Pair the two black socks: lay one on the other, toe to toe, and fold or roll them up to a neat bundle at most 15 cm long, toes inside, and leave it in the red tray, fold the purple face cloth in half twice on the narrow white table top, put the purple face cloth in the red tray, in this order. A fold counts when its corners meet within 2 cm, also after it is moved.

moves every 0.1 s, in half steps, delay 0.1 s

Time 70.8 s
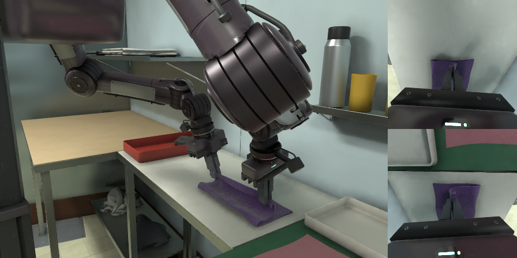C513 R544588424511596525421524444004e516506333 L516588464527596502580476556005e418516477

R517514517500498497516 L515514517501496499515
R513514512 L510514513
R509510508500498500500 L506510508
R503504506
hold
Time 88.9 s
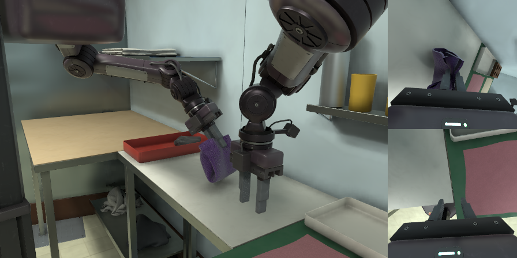C513 R530576395499600500549500413041e530485324 L519567473556577470564437456010e408504498

L447474587496452493500
L445484589496452493500
L445490589494454492500
L445492589496454490500
L445494589497452492500
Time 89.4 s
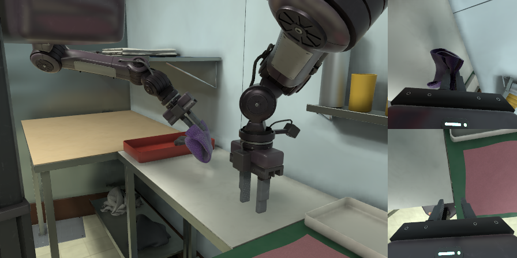C513 R530577396499600500549500413041e530485324 L504562498569572495571430490010e383500499

L445496589496452493500
L445498589494452492500
L443500589496452493500
L444502588497454492500
L444506588497464494500
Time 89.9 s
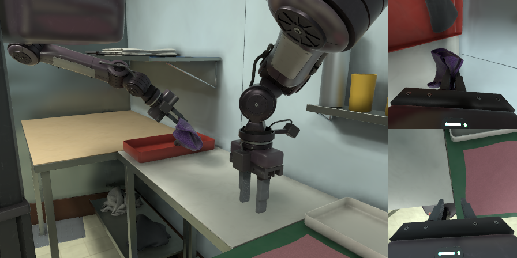C513 R530577396499600500549500413041e530485325 L489561523570567525563426524010e368494497

L444512588498474496500
L444516588500486497500
L445522583
L448526578
L455526567
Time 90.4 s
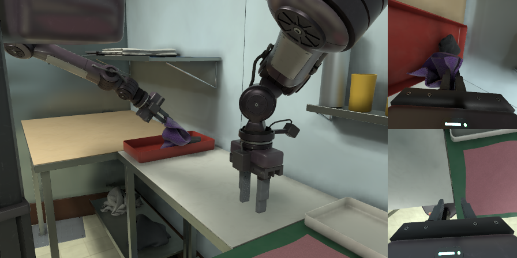C513 R530576396499600500549500413041e530485325 L474566548567565535556424534010e362489498

L468520547
L482514527
L490506510500498500500
hold
hold
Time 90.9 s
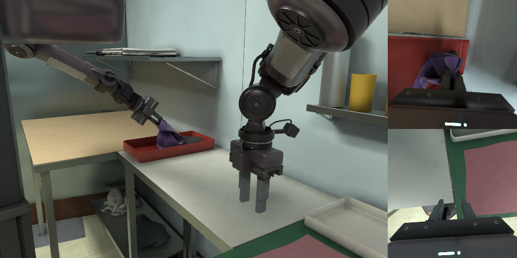C513 R530576396499600500549500413041e530485325 L468571557567565536556424534010e363489499

hold
hold
hold
L500498497
L503498497
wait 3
L496498499497492500500
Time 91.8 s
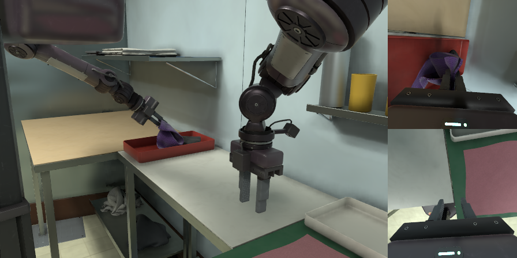C513 R530576396499600500549500413041e530485325 L468571557567565536556424534010e364489498

L494498497496484499500
L493500496496472499500
L490500496496462502500
L487500496494458503500
L487498499494458500500
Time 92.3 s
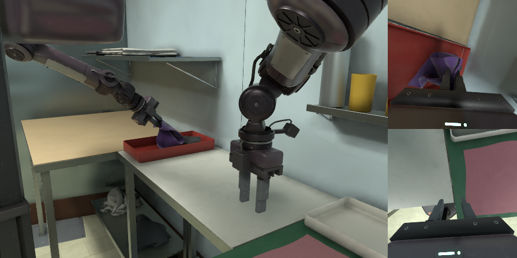C513 R530576396499600500549500413041e530485325 L466571557556567548546426549010e363491496

L489500497494458500500
L489500497494456500500
L489500497494456500500
L489500497494458500500
L489498497494458500500
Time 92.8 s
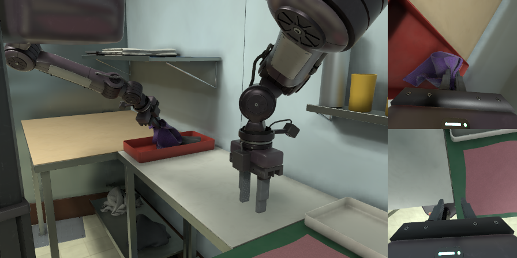C513 R530577396499600500549500413041e530485325 L463571556533571563522430568010e366498492

L489500497493458502500
L487500496494458503500
L487500496496458502500
L487502496494458500500
L489500497494456500500
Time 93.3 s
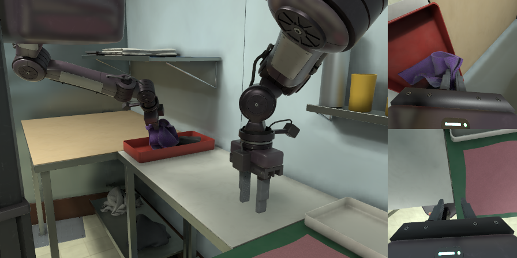C513 R530577396499600500549500413041e530485325 L460572555505575566494434575010e374506489

L489500497494456500500
L487502496494458500500
L489500497494462500500
L489500497496466502500
L491500497496474502500
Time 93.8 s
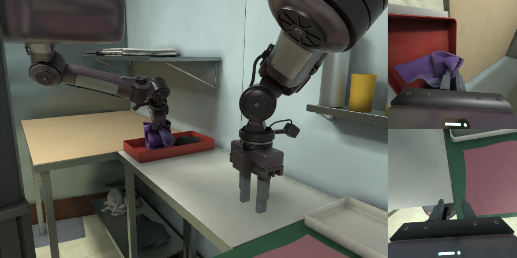C513 R530577396499600500549500413041e530485325 L457572555480578559465438570010e386510489

L494498497497484500500
L497498497500492500500
hold
hold
hold
hold
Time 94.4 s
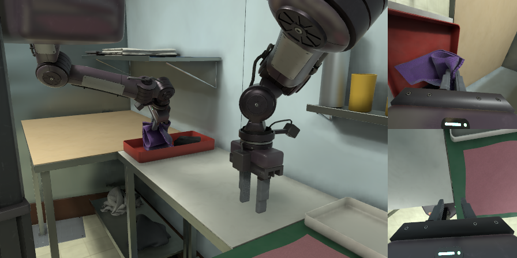C513 R530577396499600500549500413041e530485324 L457572554473578556459438567010e390510489

hold
L497500500
L496500502
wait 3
L506504494500496497500
L511512488499492499500
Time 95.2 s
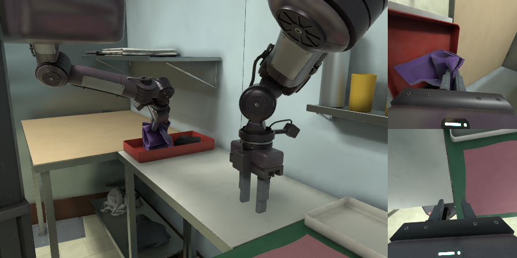C513 R530577396499600500549500413041e530485324 L456573555473578556459438567010e390510489

L521522481497486500500
L531532477496482499500
L536536474497480497500
L536534474497480497500
L533532477496482499500
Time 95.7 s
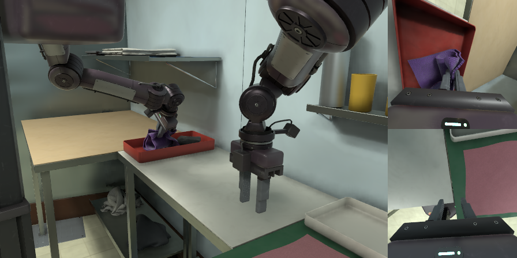C513 R530577396499600500549500413041e530485325 L463580550467580550450440562010e402512488

L529528481496484499500
L521520487497488497500
L511512491499492499500
L503504494
hold
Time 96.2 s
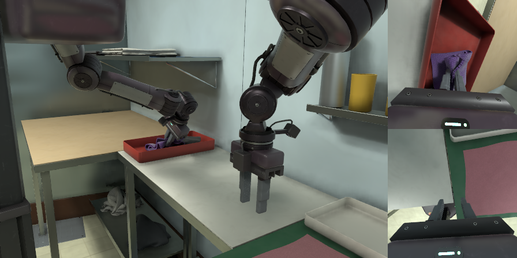C513 R530577396499600500549500413041e530485324 L471587545461582543442442557010e416512485

hold
hold
L499504499
L500508500499498499500
L501514499497498500500
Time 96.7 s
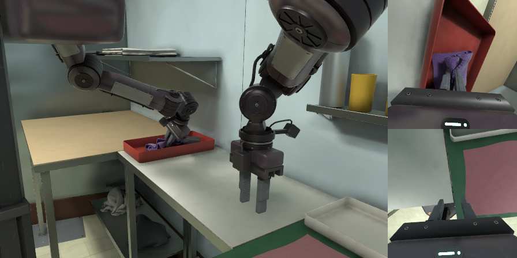C513 R530577396499600500549500413041e530485324 L471587545461582543442442557010e416512485

L499520499497498500500
L499520499497498500500
L500518497497498500500
L497514497
L497512497
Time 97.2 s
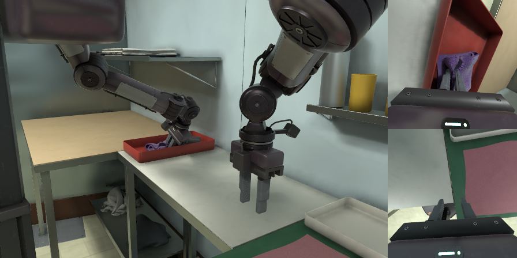C513 R530577395499600500549500413041e530485324 L472592545459582540441443557010e421512483

L496510499497498497500
hold
L496508502499500499500
hold
hold
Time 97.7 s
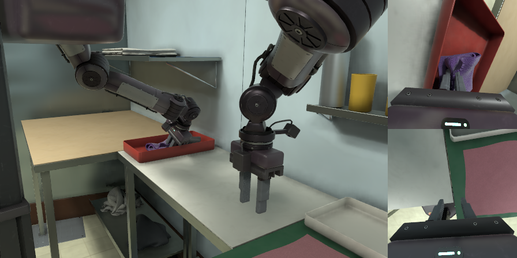C513 R530577395499600500549501413041e530485325 L472592544459582539441443557010e422512483

L494504500
L494502500
L490504499499502499500
L486504497499504499500
L479504496499506499500
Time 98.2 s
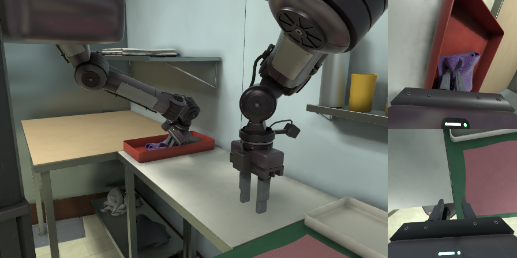C513 R530577396499600500549500413041e530485325 L472592544460583539441443558010e421512483

L473504494500508500500
L467504494500508500500
L467504494499510499500
L469504492499510499500
L469504492500510500500
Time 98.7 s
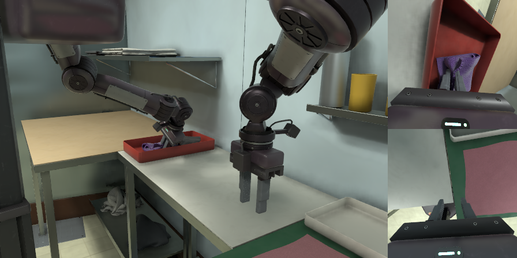C513 R530577395499600500548501413041e530485324 L466592543463583542446444562010e411514483

L470504494500510500500
L473504494499508501500
L480504495499506501500
L484504496
hold
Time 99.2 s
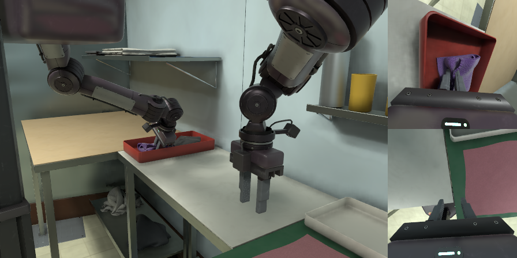C513 R530577395499600500549500413041e530485325 L461592542467583546451444566010e402515482

hold
hold
L494496497
L494490497497502500518
L496488499
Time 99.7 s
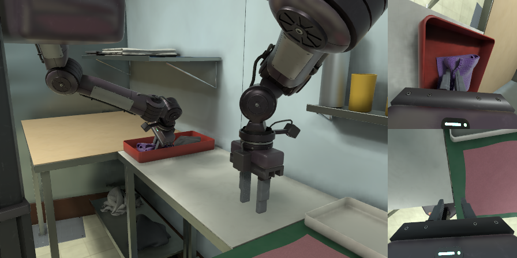C513 R530577396499600500549500413041e530485325 L460592541467583546451444567010e401515483

L499488499500500500500
L499492499
L499494499
L499496499499500499500
L500496497496500496500
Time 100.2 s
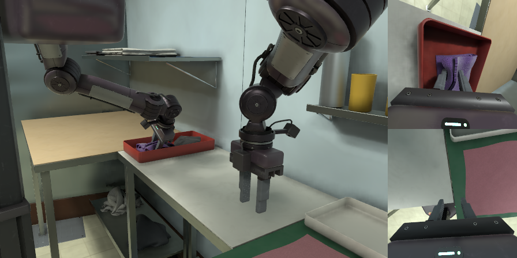C513 R530577396499600500549500413041e530485324 L460590541467583545451444567028e399515483

L504496490489500492500
L508496486481500488500
L511496483477500484500
L508494483477500481500
L508488483481500485500
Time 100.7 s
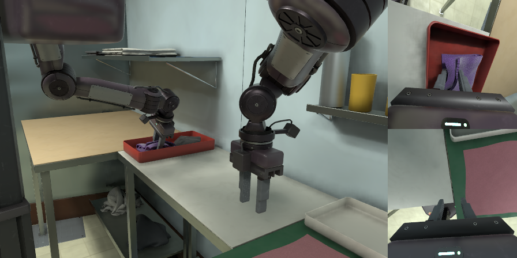C513 R530577396499600500549500413041e530485324 L462589538477592531446461575028e399518476

L510478484490500490500
L507462484503504491500
L501448484514506491500
L498440479520508488500
L497442477521508487500
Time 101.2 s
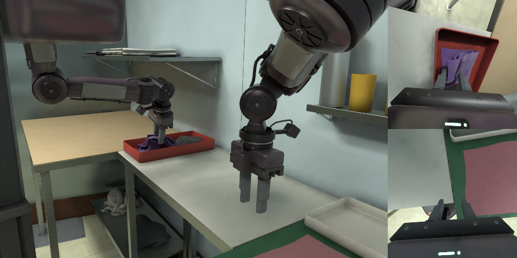C513 R530577396499600500549500413041e530485325 L464579533488594532445467576028e394520470

L495456482515506490500
L497474489508502494500
L500490494
hold
hold
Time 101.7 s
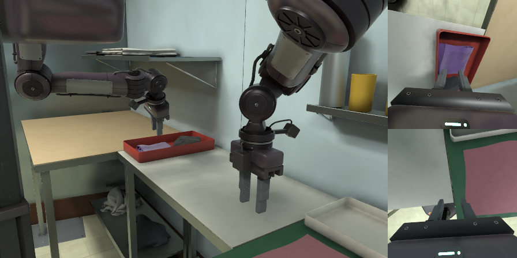C513 R530577396499600500549500413041e530485325 L464571530495591542445463575028e383518471

hold
L493504502498504496472
L486512506497506492500
L476524510493506487500
L471532516490508482500
